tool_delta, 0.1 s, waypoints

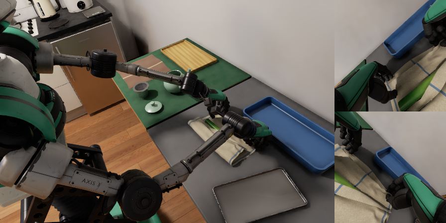R 191 678 528, 1 100 1, 80 -1 60, 0, tips 16 43 122, 21 56 125, 4 55 124, -13 52 122, -28 55 110. L 100 674 695, 2 100 0, -92 1 -38, 33, tips 15 -22 125, 21 -71 125, 4 -71 125, -13 -71 122, -28 -74 109. Base. Camera 692, -12 66 74, 98 17 0

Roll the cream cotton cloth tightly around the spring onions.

R500498505501500501501t500507498i500495498m500499499r500501500l500501500 L500500510498500500495t501496500i500502500m500503500r500503500l500503500 B501500500
